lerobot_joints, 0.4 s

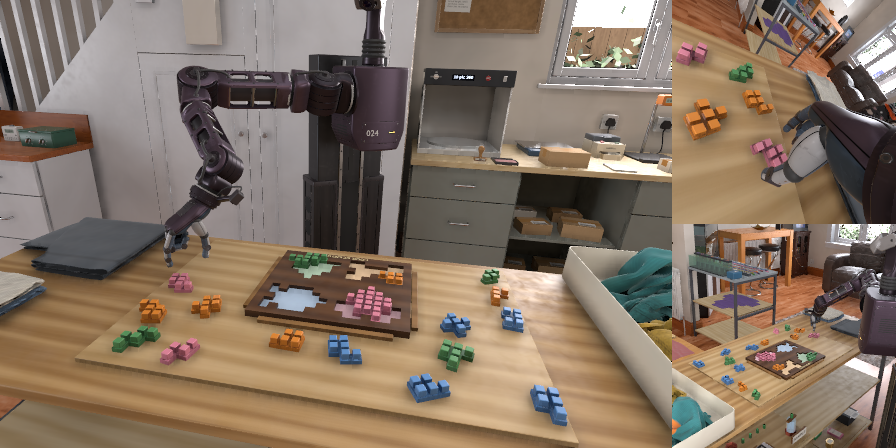R joints 64 100 -96 109 42 -64 109, 305 -551 79, 1 1 -100, 20 -98 -1, 39, tips 13 4 104, 13 75 105, 5 37 62, -9 34 56, -18 33 50. Torso joints 697. Base. Camera 1087 -582 444, -85 39 -36, 41 91 3
{"j1.pos": 64.2, "j2.pos": 99.6, "j3.pos": -95.9, "j4.pos": 108.6, "j5.pos": 42.2, "j6.pos": -64.4, "j7.pos": 109.3, "grip.pos": 49, "thumb_x.pos": 12.9, "thumb_y.pos": 4.1, "thumb_z.pos": 104.2, "index_x.pos": 12.6, "index_y.pos": 75.0, "index_z.pos": 105.4, "middle_x.pos": 4.7, "middle_y.pos": 36.7, "middle_z.pos": 62.2, "ring_x.pos": -8.6, "ring_y.pos": 33.6, "ring_z.pos": 55.8, "little_x.pos": -18.2, "little_y.pos": 32.6, "little_z.pos": 50.4, "t1.pos": 697.4, "forward.pos": 0.0, "left.pos": 0.0, "turn_left.pos": 0.0}

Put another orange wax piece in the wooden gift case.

{"j1.pos": 65.9, "j2.pos": 77.2, "j3.pos": -91.5, "j4.pos": 71.5, "j5.pos": 55.5, "j6.pos": -76.3, "j7.pos": 113.9, "grip.pos": 48, "thumb_x.pos": 12.9, "thumb_y.pos": 4.2, "thumb_z.pos": 104.2, "index_x.pos": 12.7, "index_y.pos": 75.5, "index_z.pos": 105.0, "middle_x.pos": 5.2, "middle_y.pos": 36.4, "middle_z.pos": 61.6, "ring_x.pos": -8.6, "ring_y.pos": 33.7, "ring_z.pos": 55.8, "little_x.pos": -17.8, "little_y.pos": 33.1, "little_z.pos": 50.1, "t1.pos": 697.4, "forward.pos": 0.1, "left.pos": 0.1, "turn_left.pos": 0.0}
